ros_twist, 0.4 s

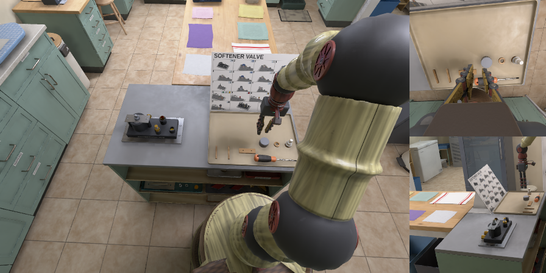R 408 -233 137, 0 2 -100, -39 -92 -2, 23. Camera 40 167 862, 49 -17 -86, -32 -95 0

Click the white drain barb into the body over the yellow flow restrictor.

twist: {linear: {x: -0.101, y: -0.235, z: -0.056}, angular: {x: 0.00, y: 0.00, z: 0.05}}
gripper: {position: 0.023}
